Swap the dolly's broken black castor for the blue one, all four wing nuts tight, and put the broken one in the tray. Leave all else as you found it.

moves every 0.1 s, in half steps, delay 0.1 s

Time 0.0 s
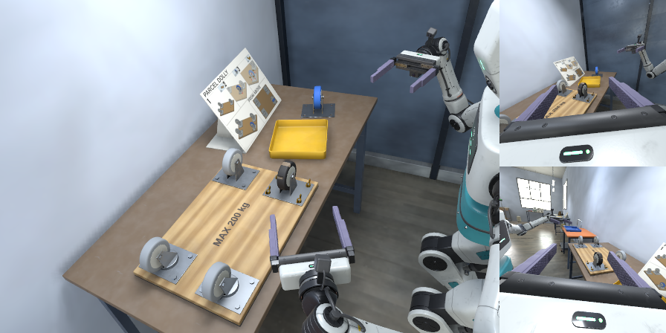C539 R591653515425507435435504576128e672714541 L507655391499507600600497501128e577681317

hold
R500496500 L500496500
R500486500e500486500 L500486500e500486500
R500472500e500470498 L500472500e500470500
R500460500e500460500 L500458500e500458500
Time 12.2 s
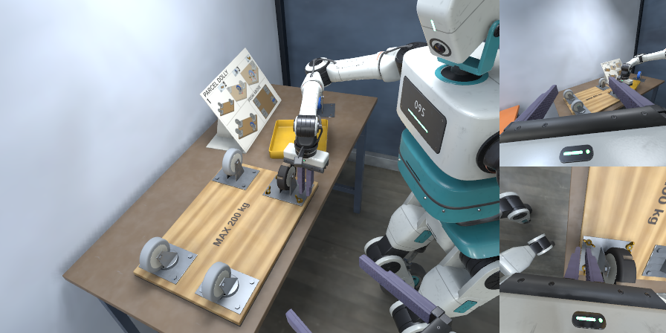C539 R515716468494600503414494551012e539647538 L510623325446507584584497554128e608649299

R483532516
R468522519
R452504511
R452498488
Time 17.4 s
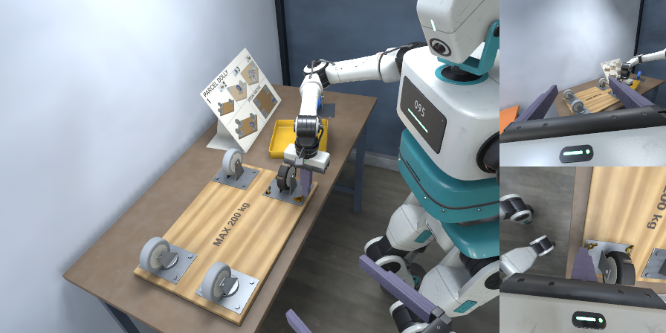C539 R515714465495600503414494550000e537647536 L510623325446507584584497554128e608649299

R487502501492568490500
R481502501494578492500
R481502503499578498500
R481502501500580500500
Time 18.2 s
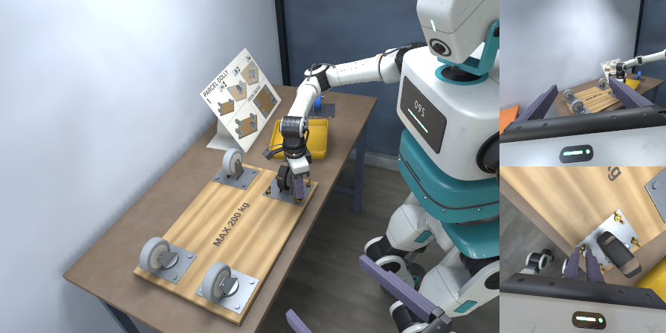C539 R509716466501600500485500599015e538650535 L510623325446507584584497554128e608649299

R500514500
R500508500
hold
hold
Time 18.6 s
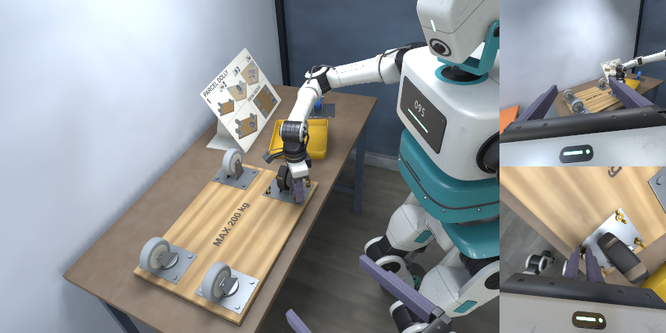C539 R509719466500600500486500599015e538651535 L510623325446507584584497554128e608649299

hold
R500500500500500500485
hold
hold
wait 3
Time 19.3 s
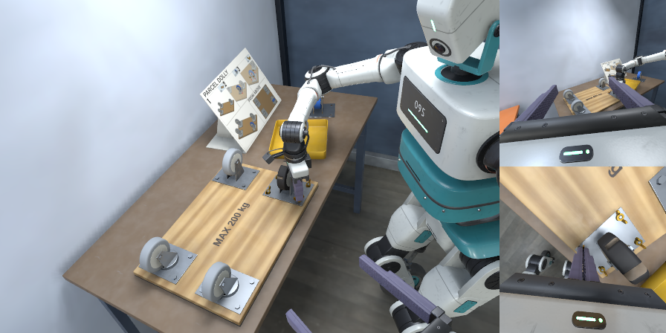C539 R509719466500600500486500599002e538651535 L510623325446507584584497554128e608649299

R500500500500478500500
R500500500500438502500
R500498500500410502500
R500498500500400500500
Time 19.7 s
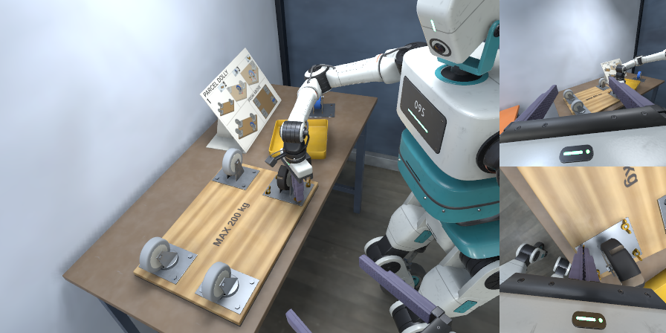C539 R509719466500600500457500590002e538651535 L510623325446507584584497554128e608649299

R500498500500398500500
R500496500500400502500
R500496500500400500500
R500496500500398500500e495480503
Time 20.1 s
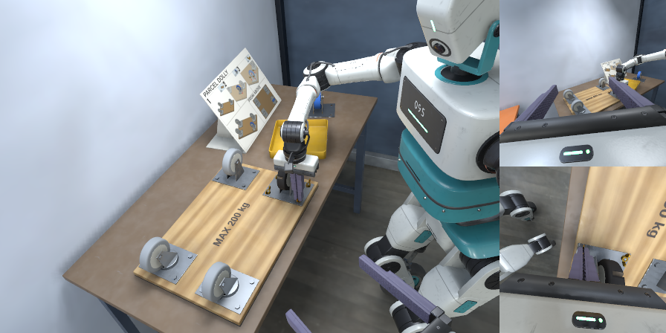C539 R509719466500600500406500535002e537648535 L510623325446507584584497554128e608649299

R500498500500422500500
R500498500500464500500
hold
hold
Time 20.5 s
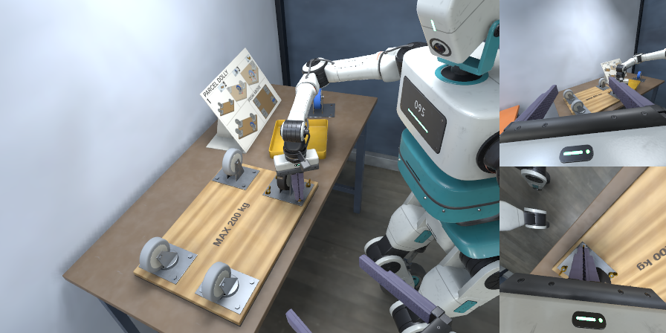C539 R509718466500600500400500491002e536645535 L510623325446507584584497554128e608649299

R500486500500500500500
R497474495
R482476473
R463488451
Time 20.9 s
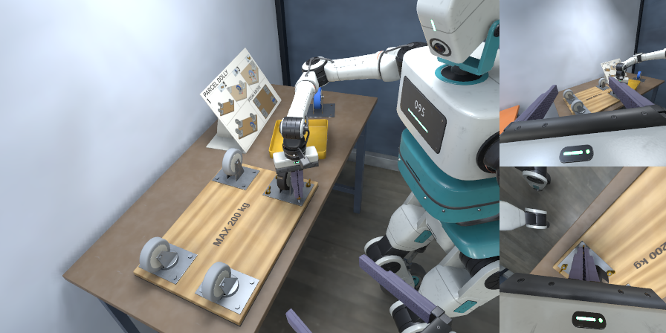C539 R508715465500600500400500491002e536644535 L510623325446507584584497554128e608649299

R440494452
R428502465
R441518481
R459534490
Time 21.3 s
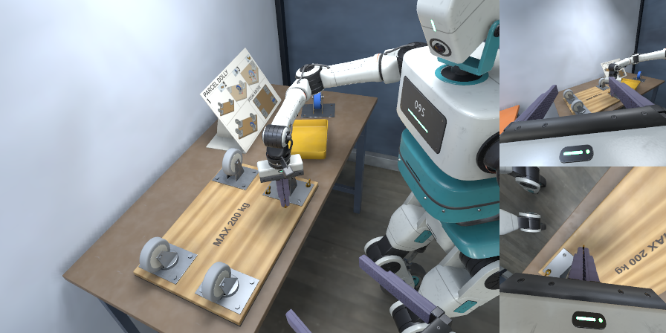C539 R495714456501600501400501491002e529644523 L510623325446507584584497554128e608649299

R480536497
R494528500
R500516500
hold
